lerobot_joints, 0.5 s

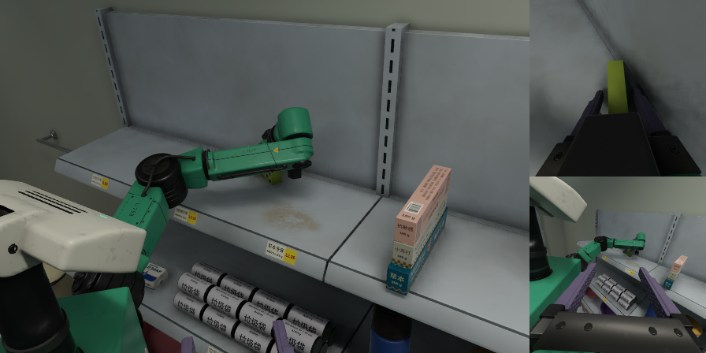R joints 45 34 10 124 -58 83 -13, 265 -74 1450, 3 100 -7, 100 -3 3, 80. L joints 133 70 -129 80 61 -112 108, 390 616 1272, -27 66 -71, 93 38 0, 54. Torso joints 888. Camera 270 -378 1810, 11 86 -50, 98 -17 -7
{"right_j1.pos": 44.6, "right_j2.pos": 34.2, "right_j3.pos": 10.5, "right_j4.pos": 123.9, "right_j5.pos": -58.2, "right_j6.pos": 82.7, "right_j7.pos": -13.0, "right_grip.pos": 100, "left_j1.pos": 133.0, "left_j2.pos": 69.6, "left_j3.pos": -129.4, "left_j4.pos": 80.1, "left_j5.pos": 60.7, "left_j6.pos": -112.4, "left_j7.pos": 107.8, "left_grip.pos": 67, "t1.pos": 887.6}

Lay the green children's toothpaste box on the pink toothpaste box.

{"right_j1.pos": 44.6, "right_j2.pos": 34.2, "right_j3.pos": 10.5, "right_j4.pos": 123.9, "right_j5.pos": -58.2, "right_j6.pos": 82.7, "right_j7.pos": -12.9, "right_grip.pos": 100, "left_j1.pos": 133.1, "left_j2.pos": 69.5, "left_j3.pos": -129.4, "left_j4.pos": 80.0, "left_j5.pos": 60.7, "left_j6.pos": -112.5, "left_j7.pos": 107.6, "left_grip.pos": 24, "t1.pos": 887.5}
